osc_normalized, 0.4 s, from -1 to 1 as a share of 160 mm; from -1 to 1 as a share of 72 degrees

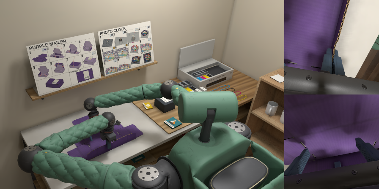R 809 74 44, -46 0 -89, 0 -100 0, 110. L 692 74 43, 0 -1 -100, -100 -1 0, 3. Base. Camera -455 706 1285, 67 -50 -55, -58 -81 4

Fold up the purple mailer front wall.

[-0.070, -0.262, -0.001, 0.000, 0.000, 0.000, -1.00, -0.070, -0.260, 0.002, 0.005, 0.000, -0.005, 0.99, 0.000, 0.000, 0.000]
